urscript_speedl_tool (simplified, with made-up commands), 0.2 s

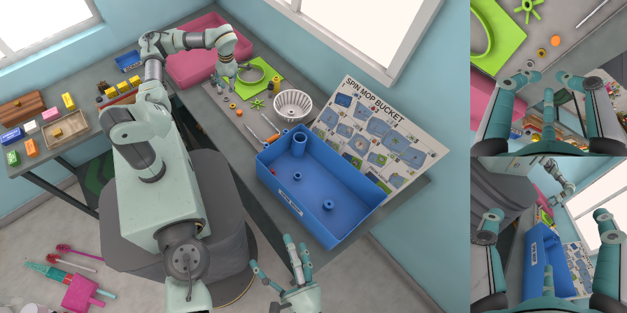R 64 693 129, -32 7 94, 87 -38 33, 142, tips 0 -82 147, 71 41 147, -71 41 147. L -89 808 835, -3 100 4, 36 5 -93, 27, tips 0 21 146, 19 -11 147, -19 -11 146. Base. Camera 984, -7 86 51, 100 8 0

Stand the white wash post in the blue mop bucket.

right: speedl(in_tool([0.000, 0.000, 0.000, 0.00, 0.00, 0.00]), a=5)
right: rq_move(0)
right: set_thumb([0.000, 0.000, 0.000])
right: set_index([0.000, 0.000, 0.000])
right: set_middle([0.000, 0.000, 0.000])
left: speedl(in_tool([-0.019, -0.222, 0.079, -0.07, 0.01, 0.05]), a=5)
left: rq_move(206)
left: set_thumb([0.000, 0.000, 0.000])
left: set_index([0.000, 0.000, 0.000])
left: set_middle([0.000, 0.000, 0.000])
set_base([0.000, 0.000, 0.00])
